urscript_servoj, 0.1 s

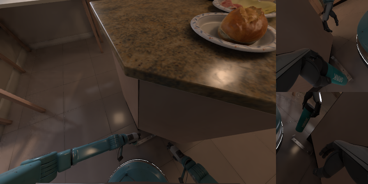R joints -10 27 -21 87 6 -7 5, 281 -239 263, 0 0 -100, 91 42 0, 46, tips 15 17 124, 24 77 125, 7 77 125. L joints 36 25 -75 82 13 -24 6, 360 32 282, 0 0 -100, -43 90 0, 47, tips 14 -14 124, 24 -75 126, 7 -77 126. Torso joints 24. Base. Head 0 57. Camera 287 0 1052, 54 0 -84, 0 -100 0
servoj([-0.1752, 0.4653, -0.3714, 1.5146, 0.1013, -0.1165, 0.0825]) # right
rq_move(133) # right
set_thumb([0.015, 0.017, 0.124]) # right
set_index([0.024, 0.077, 0.125]) # right
set_middle([0.007, 0.077, 0.125]) # right
servoj([0.6225, 0.4342, -1.3081, 1.4311, 0.2253, -0.4241, 0.1072]) # left
rq_move(129) # left
set_thumb([0.014, -0.014, 0.124]) # left
set_index([0.024, -0.075, 0.126]) # left
set_middle([0.007, -0.077, 0.126]) # left
set_torso([0.024])
set_base([0.000, 0.000, 0.0000])
set_head([0.0016, 0.9996])

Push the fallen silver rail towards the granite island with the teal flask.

servoj([-0.1750, 0.4651, -0.3715, 1.5137, 0.1015, -0.1159, 0.0826]) # right
rq_move(134) # right
set_index([0.024, 0.078, 0.125]) # right
set_middle([0.007, 0.078, 0.125]) # right
servoj([0.6219, 0.4362, -1.3070, 1.4370, 0.2244, -0.4275, 0.1079]) # left
rq_move(169) # left
set_thumb([0.018, -0.051, 0.114]) # left
set_index([0.022, -0.056, 0.121]) # left
set_middle([0.007, -0.059, 0.120]) # left
set_base([0.000, 0.000, -0.0001])
